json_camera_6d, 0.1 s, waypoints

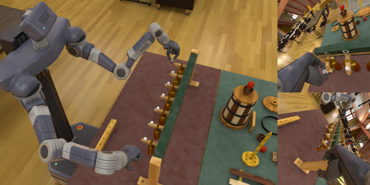R -23 303 1003, 31 71 63, 33 -71 63, 18, tips 15 24 125, 15 70 125, 6 43 74, -10 40 66, -22 39 60. L 205 -209 1446, -1 66 75, -97 17 -17, 2, tips 15 -35 124, 16 -60 125, 7 -45 64, -10 -43 56, -22 -41 52. Base. Camera 1256, 0 -66 -75
{"right": {"position": [-0.023, 0.303, 1.003], "rotation": [-0.892, -0.007, 0.453, 0.326, -0.705, 0.630], "gripper": 0.018, "thumb": [0.015, 0.024, 0.125], "index": [0.015, 0.070, 0.125], "middle": [0.006, 0.043, 0.074], "ring": [-0.010, 0.040, 0.066], "little": [-0.022, 0.039, 0.060]}, "left": {"position": [0.205, -0.209, 1.446], "rotation": [0.245, 0.726, -0.642, -0.969, 0.175, -0.172], "gripper": 0.002, "thumb": [0.015, -0.035, 0.124], "index": [0.016, -0.060, 0.125], "middle": [0.007, -0.045, 0.064], "ring": [-0.010, -0.043, 0.056], "little": [-0.022, -0.041, 0.052]}, "base": [0.000, 0.000, 0.000]}

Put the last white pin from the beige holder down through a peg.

{"right": {"position": [-0.023, 0.303, 1.003], "rotation": [-0.891, -0.009, 0.453, 0.328, -0.702, 0.632], "gripper": 0.018, "thumb": [0.016, 0.023, 0.125], "index": [0.015, 0.070, 0.125], "middle": [0.006, 0.044, 0.074], "ring": [-0.010, 0.041, 0.065], "little": [-0.021, 0.039, 0.059]}, "left": {"position": [0.224, -0.225, 1.452], "rotation": [0.247, 0.724, -0.644, -0.969, 0.182, -0.167], "gripper": 0.000, "thumb": [0.016, -0.041, 0.122], "index": [0.017, -0.054, 0.123], "middle": [0.007, -0.045, 0.064], "ring": [-0.011, -0.043, 0.056], "little": [-0.021, -0.041, 0.052]}, "base": [0.000, 0.000, 0.000]}
